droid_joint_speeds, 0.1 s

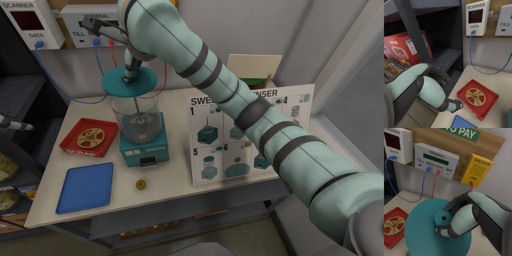R joints 75 23 -28 103 84 -137 138, 552 -12 327, 16 43 -89, 93 -36 -1, 32, tips 12 16 104, 18 61 105, 3 60 105. L joints 54 73 -29 132 84 -111 154, 500 241 279, 40 -41 -82, -70 -71 1, 46, tips 13 -10 105, 18 -68 105, 3 -69 105. Torso joints 246. Base. Head -19 42. Camera 137 -25 569, 61 -24 -75, -32 -95 4

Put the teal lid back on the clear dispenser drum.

[-0.08, 0.01, 0.01, 0.06, -0.07, 0.09, -0.09, 0.79, 0.000, 0.000, 0.000, 0.000, 0.000, 0.000, 0.000, 0.000, 0.000, -0.01, 0.01, 0.01, 0.00, 0.00, 0.01, -0.01, 0.43, 0.000, 0.000, 0.000, 0.000, 0.000, 0.000, 0.000, 0.000, 0.000, 0.000, 0.000, 0.000, 0.00, 0.00, 0.00]
